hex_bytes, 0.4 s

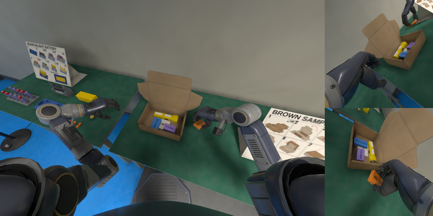R 204 517 289, 2 100 3, -66 0 75, 33, tips 15 24 124, 22 73 126, 4 71 124, -13 67 122, -27 69 109. L -265 481 333, 34 91 25, -72 42 -55, 50, tips 15 -14 125, 21 -79 125, 4 -79 125, -12 -80 122, -27 -82 109. Base. Head 0 53. Camera 646, 0 80 61, 100 0 0

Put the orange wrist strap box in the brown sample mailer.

B76C817E077B6814FCCF88008008008008008008008008008008008008008008007FB8028028008008007B6800800800800800800800800800800800800800800800800800800800800
